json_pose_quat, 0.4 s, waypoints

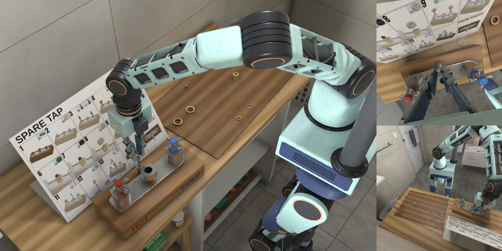R 416 380 163, 0 0 -100, -14 -99 0, 15. Base. Camera -144 858 1126, 40 -51 -76, -79 -61 -1
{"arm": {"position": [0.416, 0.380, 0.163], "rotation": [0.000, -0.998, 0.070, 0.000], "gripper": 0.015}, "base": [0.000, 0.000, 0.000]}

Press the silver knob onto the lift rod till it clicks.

{"arm": {"position": [0.416, 0.380, 0.166], "rotation": [0.000, -0.998, 0.071, 0.000], "gripper": 0.029}}
